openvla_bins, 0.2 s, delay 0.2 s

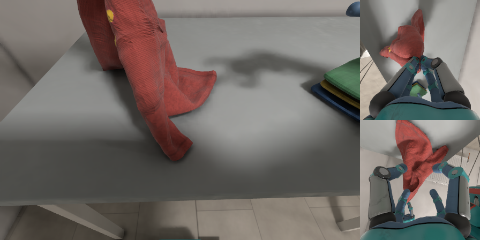R 194 -168 187, -76 35 54, -40 41 -82, 64, tips 0 -39 123, 39 0 123, 0 38 123, -39 0 123. L -93 -268 120, -7 36 93, -62 -75 24, 1, tips 0 6 124, 7 0 128, 0 -9 125, -8 0 125. Base. Head 0 48. Camera 253, 0 -67 -74

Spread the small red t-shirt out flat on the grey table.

126 125 128 124 121 143 130 128 128 128 128 128 128 128 128 128 128 128 128 132 110 115 132 123 125 0 128 128 128 128 128 128 128 128 128 128 128 128 128 128 128 128 128
